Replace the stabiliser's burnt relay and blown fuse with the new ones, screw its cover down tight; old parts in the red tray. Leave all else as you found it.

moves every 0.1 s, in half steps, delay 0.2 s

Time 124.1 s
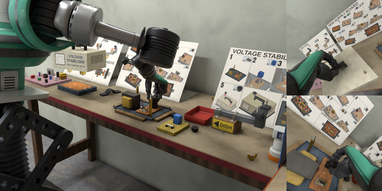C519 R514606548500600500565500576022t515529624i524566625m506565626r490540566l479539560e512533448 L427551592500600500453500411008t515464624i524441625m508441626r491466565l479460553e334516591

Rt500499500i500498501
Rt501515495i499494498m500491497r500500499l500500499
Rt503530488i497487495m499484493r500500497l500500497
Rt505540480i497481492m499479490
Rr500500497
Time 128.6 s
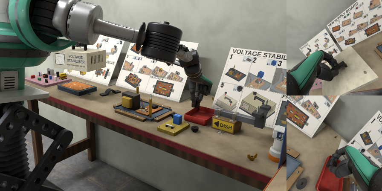C519 R558604536500600500565500576015t517532624i525562625m510562625r490543556l478542551e513529442 L428551591500600500453500411008t515464624i524441625m508441626r491466565l479460553e334516591

R496542498498500501500t504539480m495481491
R502526499
hold
hold
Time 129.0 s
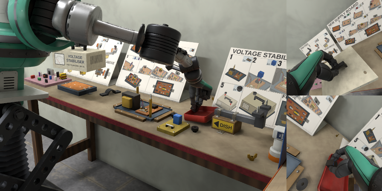C519 R558608536500600501565499576015t516532624i525562624m510563625r490543556l478542551e512531443 L427551591500600500453500411008t515464624i524441625m508441626r491466565l479460553e334516591

Rm496479489
hold
R502500499500500500500
R502500499
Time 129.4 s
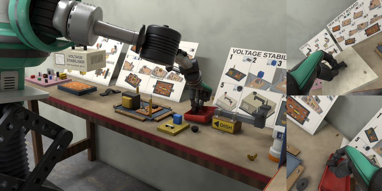C519 R558609536500600501565499576016t515532624i524562624m505563626r490543556l478542551e512531444 L427551592500600500454500411008t515464624i524441625m508441626r491466565l479460553e334516591

hold
hold
R500500500500500500500
Rt505538480i497481492m503479489
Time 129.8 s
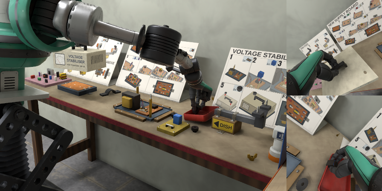C519 R558609536500600501564499577015t515532624i524563625m502563625r490543556l478542551e512531443 L427551591500600500453500411008t515464624i524441625m508441626r491466565l479460553e334516591

hold
hold
Rt503538480m496482491
hold
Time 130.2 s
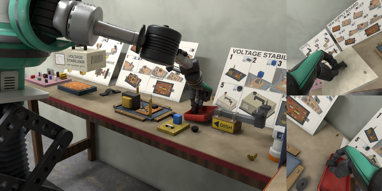C519 R558609536500600501564499577015t516532624i524562624m510563625r490543556l478542551e512531443 L427551592500600500453500411008t515464624i524441625m508441626r491466565l479460553e334516591

hold
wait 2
Rt502535483i497483494m497483492
Rt501517495i499492498m498492497
Rt500499500i501500500m501500500
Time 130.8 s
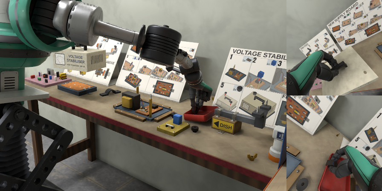C519 R558609536500600501564499577016t516532624i524562624m508563625r490543556l478542551e512531443 L427551592500600500453500411008t515464624i524441625m508441626r491466565l479460553e334516591

Ri500501500m501501500
Rt500499500i500502500m501501500
R500498500t500499500i500502500m500502500
Rt500497499i500504499m500503499
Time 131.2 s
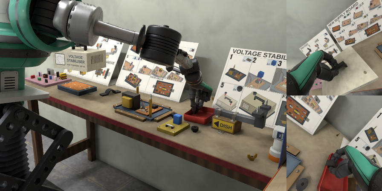C519 R558609536500600501564499577020t515529624i524564625m509565626r490543556l478542551e512531443 L428551592500600500453500411008t515464624i524441625m508441626r491466565l479460553e334516591

Rt500491499i500508500m499507499r500498503l500498504
Rt500493500i500506501m498505500l500499503
Ri500503501r500498507l501498506
Rt500500501r500500504l500500503
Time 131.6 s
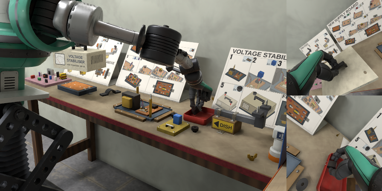C519 R558609536500600501564499577031t515524624i524570625m508570625r490542558l478541553e512531443 L427551592500600500453500411008t515464624i524441625m508441626r491466565l479460553e334516591

Rr500500503l500500503
Rr500500502l500500502
R499488498
R499476496497500500500r500500502
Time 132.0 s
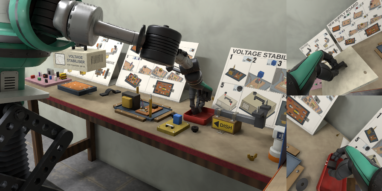C519 R558609536500600501564499577034t515522625i524571625m507572626r490541563l478540557e512531443 L427551592500600500453500411008t515464624i524441625m508441626r491466565l479460553e334516591

R499454496r500500502l501500501
R499438498
R500418497r500499501l500499501
R499402498l500499501
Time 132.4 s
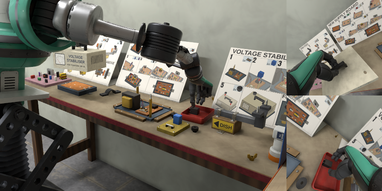C519 R558603535500600500564500576034t515523625i524571625m507572625r490541565l479540559e513529442 L428551592500600500453500411008t515464624i524441625m508441626r491466565l479460553e334516591

R488394504
R473398510500500500500
R446418521e503474498
R424440532
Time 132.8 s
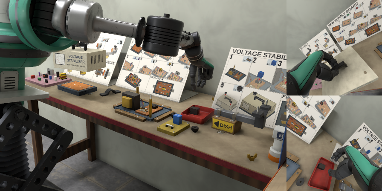C519 R557583536500600500564500576034t515523625i524571625m507572625r490540566l479539560e513524438 L428551592500600500453500411008t515464624i524441625m508441626r491466565l479460553e334516591

R411464537
R411478537
R426488531
R446492524
